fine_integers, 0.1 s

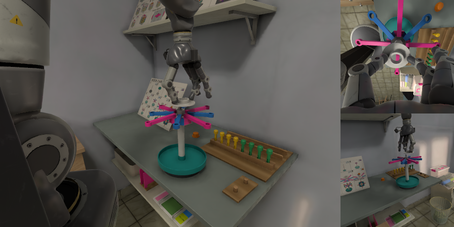R 420 -303 298, -1 0 -100, 47 -88 -1, 51, tips 0 -37 176, 30 96 176, 0 37 178, -30 95 176. Base. Camera -177 -198 444, 94 -9 -33, -11 -99 -4
42040,-30317,29818,-30453,-7542,92,5062,0,-3728,17567,3034,9556,17565,0,3664,17814,-3034,9454,17611,0,0,0

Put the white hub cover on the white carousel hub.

44130,-29889,28207,-30240,-8478,-33,3546,0,-3192,17422,3034,9578,17546,0,2790,17644,-3034,9422,17626,-9,-2,0
